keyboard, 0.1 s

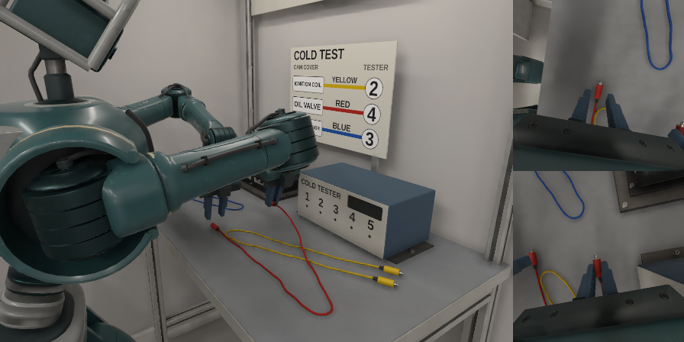R 37 363 905, -18 94 28, 82 -1 57, 12. L -115 373 853, -14 96 22, 85 1 53, 28. Base. Camera 424, 0 29 96, 100 1 0

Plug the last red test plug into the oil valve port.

R> x12 L> f10 w1
